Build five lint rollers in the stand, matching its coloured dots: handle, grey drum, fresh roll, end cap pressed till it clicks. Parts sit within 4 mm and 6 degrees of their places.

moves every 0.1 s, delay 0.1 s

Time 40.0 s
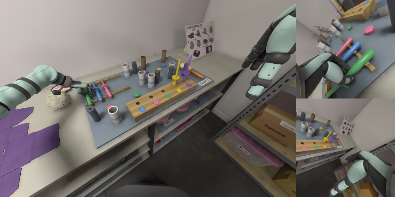C547 R542522286500600497554503584081t513490603i518589604m503590605e602488252 L404607360499600502417500444012t513476604i518451605m504450605e382556276 E503536

L501469498502500501500t500493499i499504499
L501458498504500503500
L501450498505500504500t501494499i500506498m500501500
L503447498506500504500t501492498i500507498m500502500
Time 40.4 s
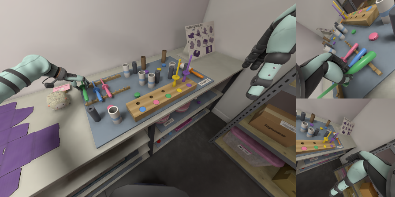C547 R542522286500600497554503584081t513490603i518589604m503590605e602488252 L404592360496600506417500444010t512473604i517451605m504450604e380550274 E503536

L509448498509500505500e497476495
L516452498511500506500t501491497m500502499
L529460498513500508500t502489497i499508497m500502499
L541471498514500509500t502488497m500503499
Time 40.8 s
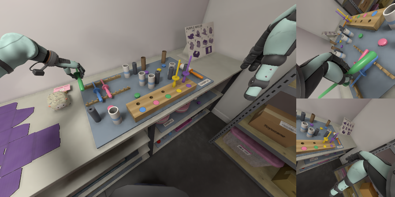C547 R542523286500600497554503584081t513490603i518589604m503590605e602488253 L409572361487597520417500444009t512473604i518451605m504450605e378540271 E503536

L548482498515500509500i499509497m500503499
L552490498515500509500t502487496i500510497m500504499
L554497498515501509500
L555501498515501509500
